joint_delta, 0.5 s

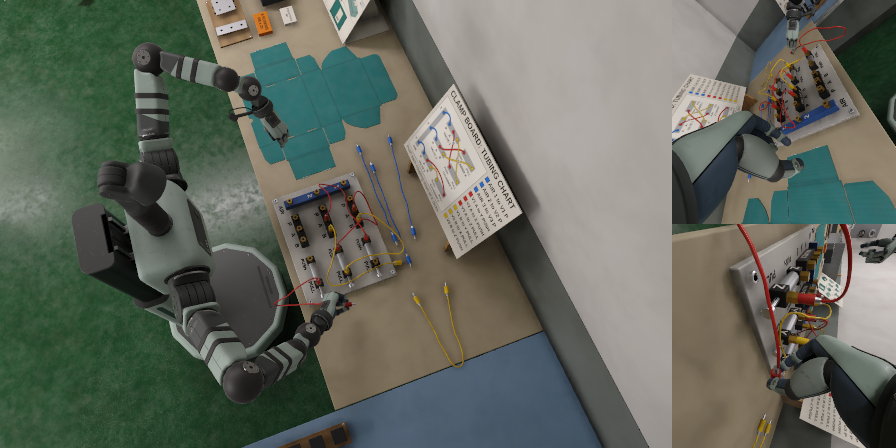R joints 154 56 -21 126 -24 3 -144, 456 -307 855, 67 -14 -73, 24 97 3, 2, tips 12 29 105, 13 50 106, 6 37 55, -8 34 49. L joints 160 59 28 119 37 -33 -86, 421 226 988, -1 0 -100, -45 89 1, 13, tips 12 -22 104, 13 -57 106, 6 -37 62, -8 -34 55. Torso joints 657. Base. Camera 389 -602 2408, 8 33 -94, 94 -33 -4

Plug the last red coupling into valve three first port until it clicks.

R617333616508621316976498t501510497i502491497m499500500r500502499 L498499500500499501500501t500500500i500500500m500500500r500500499 B500500500
